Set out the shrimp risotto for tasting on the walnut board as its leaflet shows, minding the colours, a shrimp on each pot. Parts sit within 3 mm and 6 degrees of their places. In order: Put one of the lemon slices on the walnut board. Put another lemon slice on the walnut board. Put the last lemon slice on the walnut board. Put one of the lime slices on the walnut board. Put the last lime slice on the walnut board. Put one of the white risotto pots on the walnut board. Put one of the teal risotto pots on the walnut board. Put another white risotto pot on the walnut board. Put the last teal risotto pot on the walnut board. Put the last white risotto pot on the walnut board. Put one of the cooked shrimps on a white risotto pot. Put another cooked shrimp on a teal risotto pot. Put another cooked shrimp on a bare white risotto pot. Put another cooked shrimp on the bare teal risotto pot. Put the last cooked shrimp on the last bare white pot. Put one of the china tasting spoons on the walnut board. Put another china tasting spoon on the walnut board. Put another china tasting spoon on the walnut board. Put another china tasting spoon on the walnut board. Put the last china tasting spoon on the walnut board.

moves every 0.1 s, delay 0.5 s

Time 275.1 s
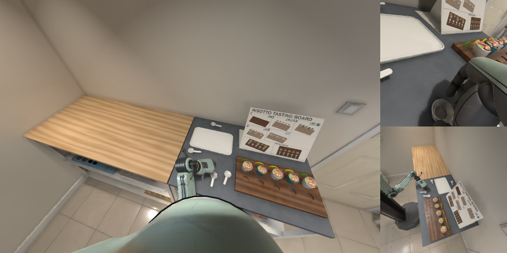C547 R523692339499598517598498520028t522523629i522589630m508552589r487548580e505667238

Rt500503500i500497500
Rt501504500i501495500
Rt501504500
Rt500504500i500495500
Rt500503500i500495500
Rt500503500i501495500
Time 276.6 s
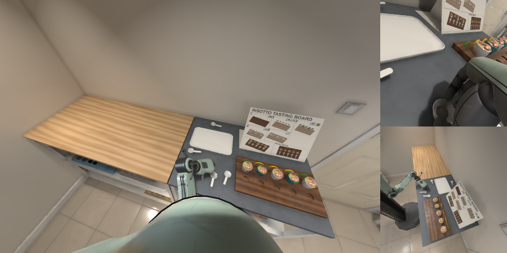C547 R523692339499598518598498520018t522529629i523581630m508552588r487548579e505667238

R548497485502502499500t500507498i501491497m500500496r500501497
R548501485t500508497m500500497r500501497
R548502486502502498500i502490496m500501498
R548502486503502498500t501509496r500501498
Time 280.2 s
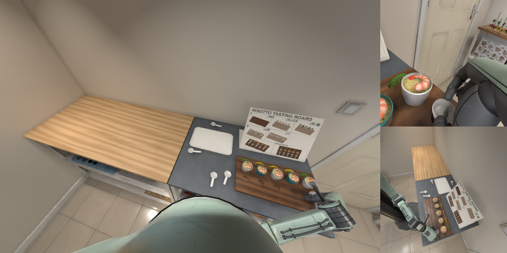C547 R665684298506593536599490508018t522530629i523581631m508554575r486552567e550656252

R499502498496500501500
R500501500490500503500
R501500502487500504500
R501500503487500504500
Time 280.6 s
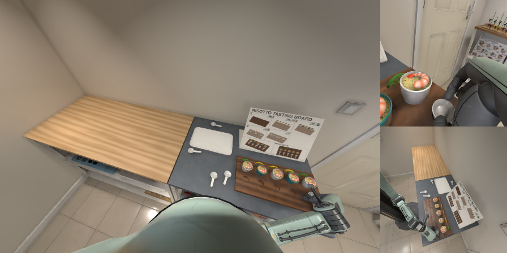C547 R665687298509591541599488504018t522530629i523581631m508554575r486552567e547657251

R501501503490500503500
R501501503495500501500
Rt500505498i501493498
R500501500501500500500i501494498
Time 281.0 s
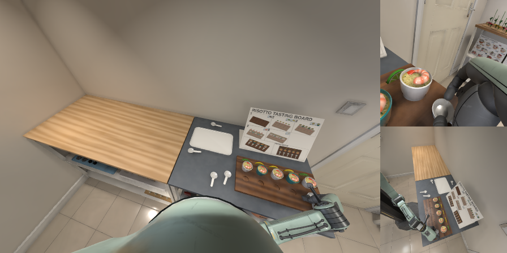C547 R664688297507593535599491505018t523530629i523581631m508554575r486552567e549656253

Rt500504498
Rt500505498i501493498
Ri501493497
hold
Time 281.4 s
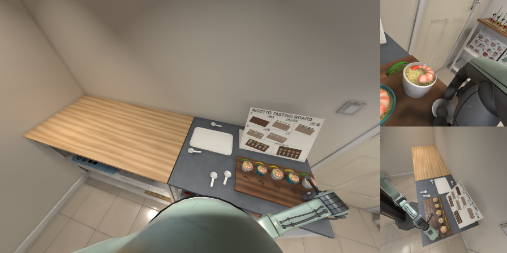C547 R665688298503598521600496506018t523530629i523581631m508554575r486552567e552654256

Ri501493497
Rt500502499i500497499
Rt500499500i500500501
R500501500i500501500
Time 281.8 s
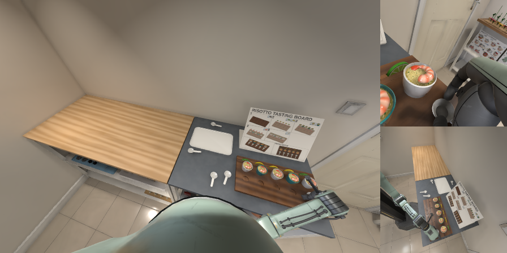C547 R665688298503597522600496506018t523530629i523581631m508554575r486552567e552654256

Ri500501500
Rt500498500i500502500
Rt500497500i500503500
Rt500496500i500505500
R500500500t500498500m500499502r500499502
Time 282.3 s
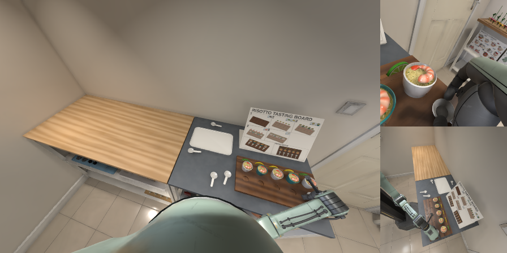C547 R665688298503597522600496506018t523530629i523581631m508554575r486552567e552654256

Rm500499507r500498506
Rt500501500i499500500r500499507
Rm500500507r501499507
Rm500500507r501499506
Ri500499499m500500507r501498505
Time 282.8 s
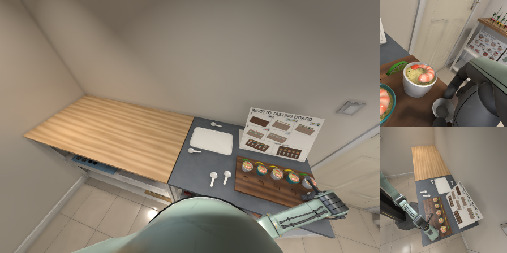C547 R665689298503597522600496506024t523526629i523585631m508554575r486552567e552654256

hold
Ri500500499r500500502
R500489500t499497500i499504500
R499475500
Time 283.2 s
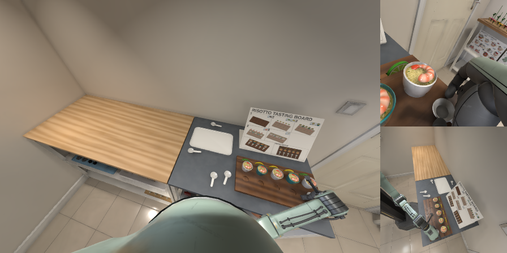C547 R665689298503597522600496506025t523526629i522587631m508553582r486550574e552654256

R491466505500499500500i500503500
R479465512500498500500
R467474518500497500500
R458486524500497501500
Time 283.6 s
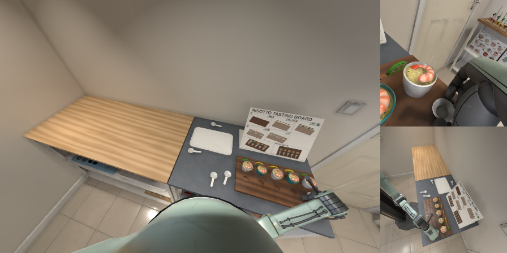C547 R665689298503597522600496506024t523526629i522586630m508553589r487548579e552654256

R453495526499496501500
R453499526499496501500
R454501527500496501500
R454501528500496501500
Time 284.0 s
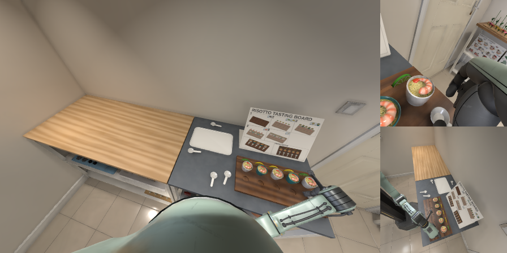C547 R660676300503597522600495507029t522523629i522590630m508553589r487549580e552654257

R455501530499496501500
R457500532500495501500
R457501533500495502500
R458501533499496501500
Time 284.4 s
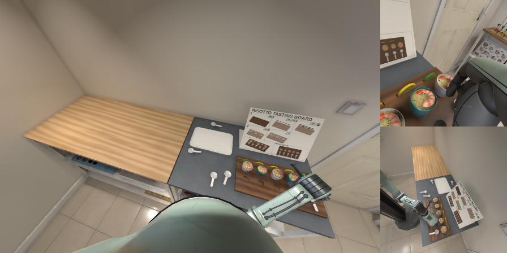C547 R641672311502598522599495512029t522523629i522590630m508553589r487549580e541659259

R460500535500496501500
R462500536500496501500
R463500538500496501500
R464500539500496501500
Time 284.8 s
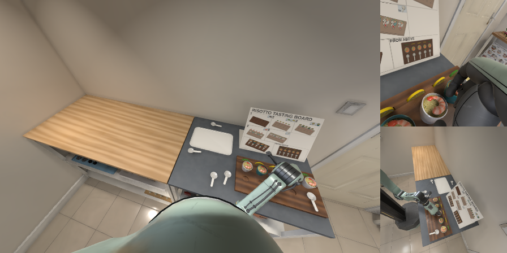C547 R621672324501598521598495518029t522523629i522590630m508553589r487549580e530662260

R466501540500495501500
R467500542500495500500
R469499543500496500500
R470500543500496501500
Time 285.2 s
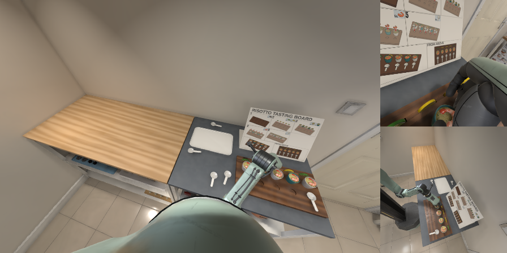C547 R603672339499598520597496523029t522523629i522590630m508553589r487549580e524663263

R471500544500496501500
R472500544500496500500
R473500545500496500500
R474500546500496500500
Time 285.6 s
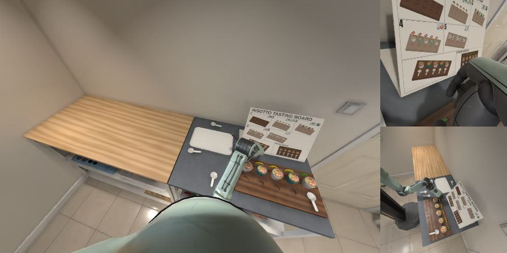C547 R589672355498598520596496529029t522523629i522590630m508553589r487549580e521662270

R475499547500496500500
R477499547500496500500
R479500547500496500500
R481500549501496500500
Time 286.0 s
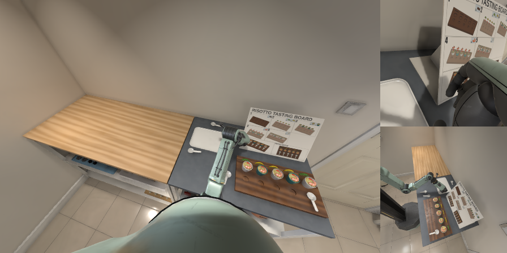C547 R574672377496598519594497535029t522523629i522590630m508553589r487549580e520658281

R482500550501496500500
R484501550501496500500
R486508544501497500500
R489516537501497500500
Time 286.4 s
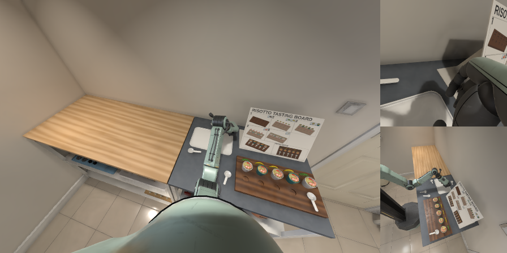C547 R563672398495598517591497541029t522523629i522590630m508553589r487549580e519651295

R492522527
R497526513501499500500
R501524502
R502513499
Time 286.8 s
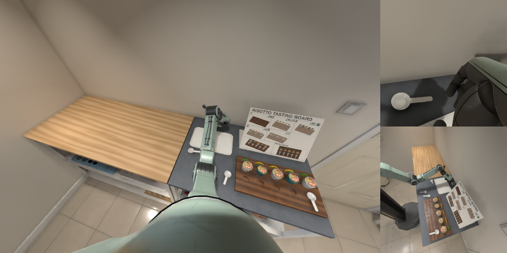C547 R554672420494599516589497546029t522523629i522590630m508553589r487549580e517640311

hold
hold
hold
R500506508
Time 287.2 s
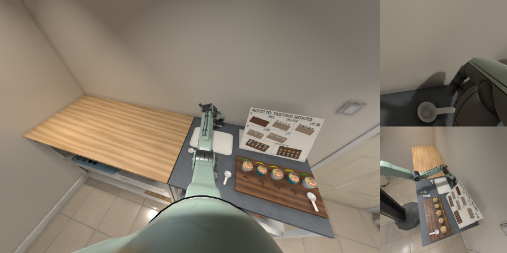C547 R550682432494599516587498549029t522523629i522590630m508553589r487549580e516631319

R499511517500501500500
R499511515
R499511507
R499510501
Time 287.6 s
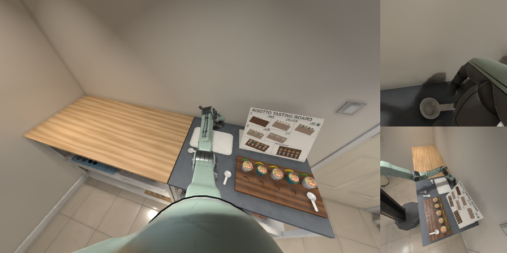C547 R551685432494598516587497549029t522523629i522590630m508553589r487549580e516632319

R500508499
R500505499
hold
hold
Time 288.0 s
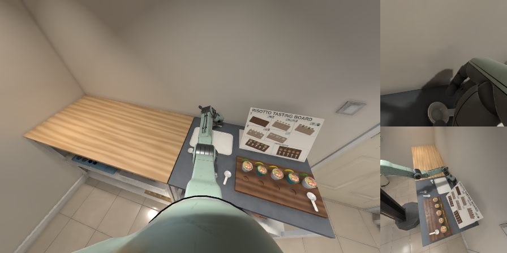C547 R550689437494598516588498548029t522523629i522590630m508553589r487549580e517624324

hold
R500500500
hold
Rt501502500i500498500
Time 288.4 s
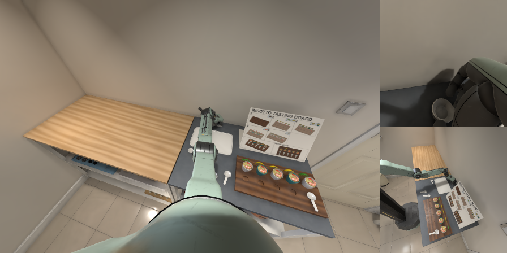C547 R550692437494598516588497548029t522523629i522590630m508553589r487549580e517623325

Rt500505499i500495500
hold
Rt500504500i500495500
Rt500503500i500495500
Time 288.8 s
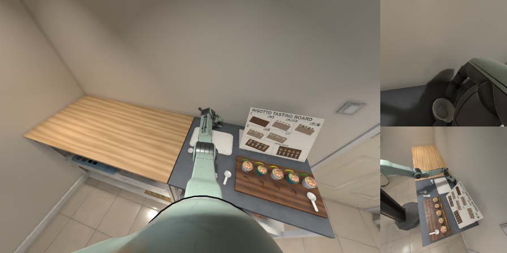C547 R550693437494598517588497548029t522523629i522590630m508553589r487549580e517623325

Ri501495500
Rt500498500i500499500
Rt501501499i501498499m500500499r500500498
R500499499i500498499m500500497r500500497
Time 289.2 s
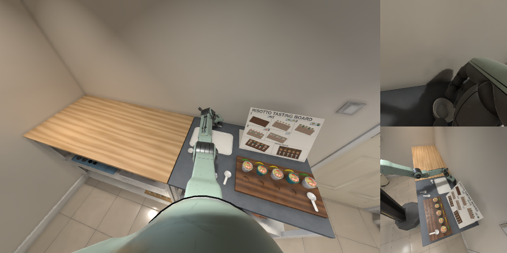C547 R550693437494598517588497548023t522527628i522586630m508553589r487549580e517623325

R500493498t500503499i500497499m500500496r500500496
R501487494500501500500t500503500i500496499m500500496
R502488484500503501500t500504499i501495498m500500497r500501497
R503492475500505501500t500505499i501494499m500500497
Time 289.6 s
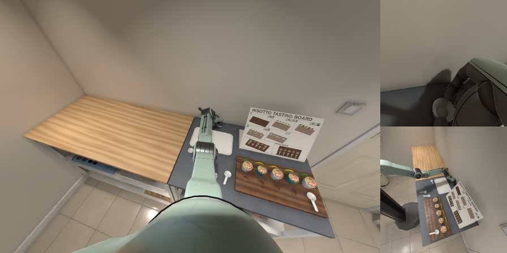C547 R550692437494598517588497548020t522529629i523582630m508553589r487549580e517623325

R504493471501506501500i501493498m500500497r500501497
R508493466501507501500t500506498m500500497
R511494460500509501500t500507497i502492497r500500498
R514494456500510501500
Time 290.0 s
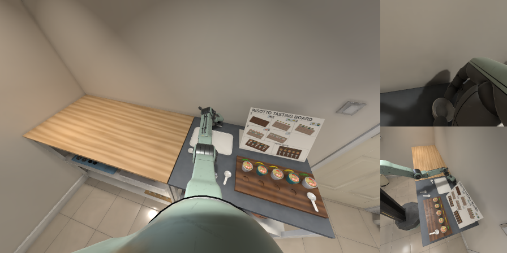C547 R550689436494598517588497548019t523529629i523582630m508553585r487549576e516626323

R517493453500511501500t500509497i502490496m500500498r500501498
R519493452500511502500
R520493452501511502500t500510497i501489496m500501497r499501498
R520493453501511501500
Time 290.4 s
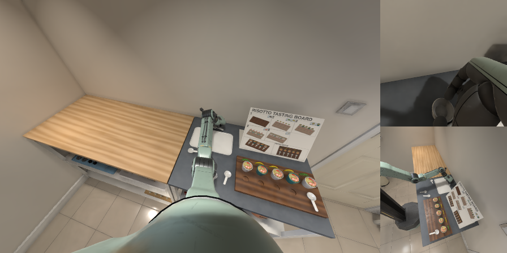C547 R552686423494598519592498540019t523529629i523581631m508553582r487550573e516639312

R520492453500512501500t500511496i502488495m500501498r500501498
R520492453500512501500
R521493454500511501500
R522493454501511501500
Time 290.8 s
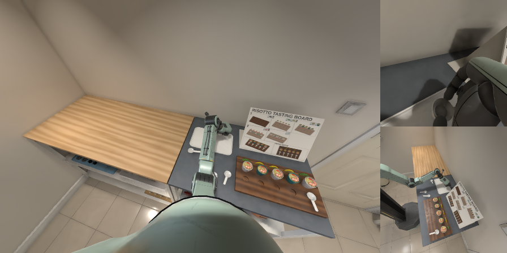C547 R559682403495598521597499525019t523529629i524581631m508553579r487551571e516650298

R523492454501512501500
R524492454500512500500
R525492455500511500500
R527492457501512501500
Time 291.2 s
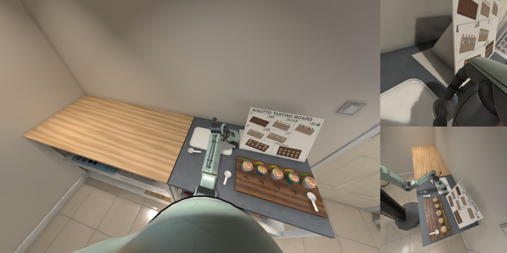C547 R568679382497597524600501508019t523529629i523581631m508554577r486552569e517657285

R529493458501512501500
R533493461501512500500
R536492463501512500500
R537492466501511500500
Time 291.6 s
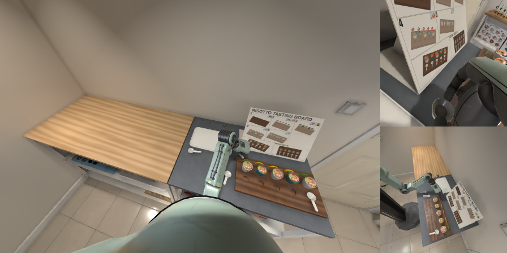C547 R578675362501596527600502490019t523529629i523581631m508554577r487552568e518661275

R538492468501511500500
R540492469501512499500
R541492469501511499500
R541492470501511499500
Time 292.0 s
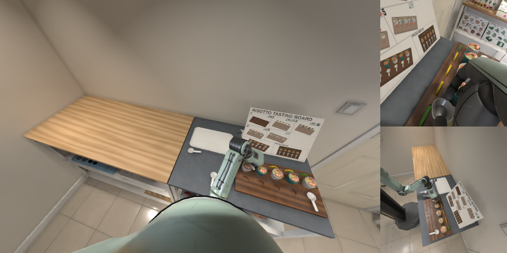C547 R591672344504596529596504473019t523529629i523581631m508554577r487552568e520662268

R541493471501511499500
R541494471501511499500
R541496471501511499500
R541502472501511499500
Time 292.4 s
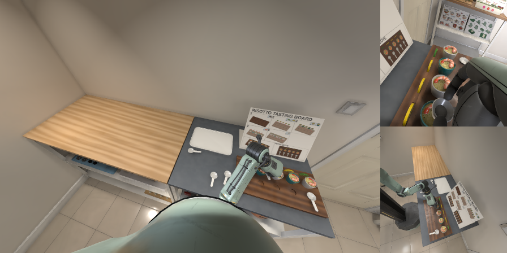C547 R608668329509595531590505457019t523529629i523581631m508554577r487552568e526661267

R539511473501511499500
R528524480501508499500
R515537489500505499500
R505538496
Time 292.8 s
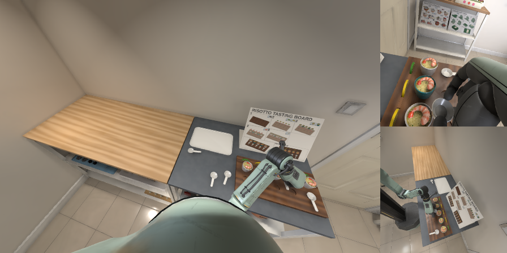C547 R627665316514594531582506444019t523529629i524581631m508554577r487552568e535659267

R500531500
R499519501
R499508500
hold
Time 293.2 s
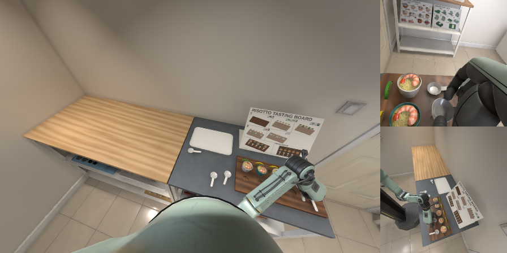C547 R643670304518593530573508432019t523529629i524581631m508554577r487552568e542657266

hold
hold
hold
R500504500500500501500
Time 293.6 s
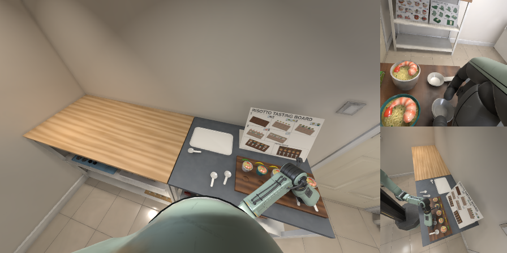C547 R645684303520593530572507431019t523529629i524581631m508554577r487552568e539659263

R500507500
R500507500
R499506500
R499504499
R499502498499500501500
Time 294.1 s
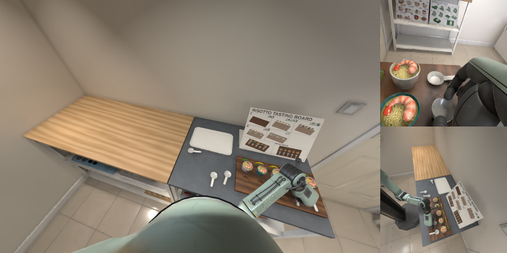C547 R644684303520593530572507431019t523529629i524581631m508554577r487552568e538659263

R500500499494500502500
R501499500489500503500
R501500502487500504500t498511495m500500499r500500499
R501501503488500504500
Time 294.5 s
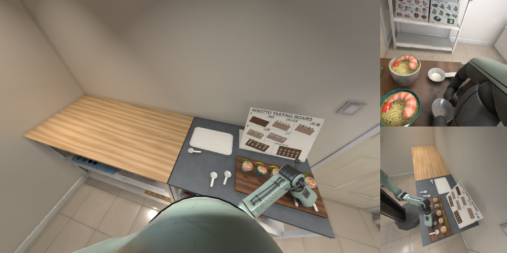C547 R644687303519594530572507431019t523529629i524581631m508554577r487552568e538659263

R501502503492500503500
R501502502496500501500
R500502501499500500500
R500501500501500500500
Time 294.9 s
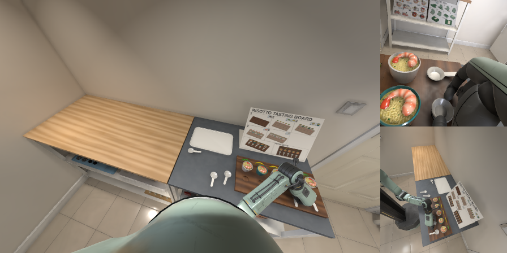C547 R644688303516596521572503430019t523529630i524581631m508554577r487552568e540658265

R500501499
hold
hold
Rt500505498i501494498
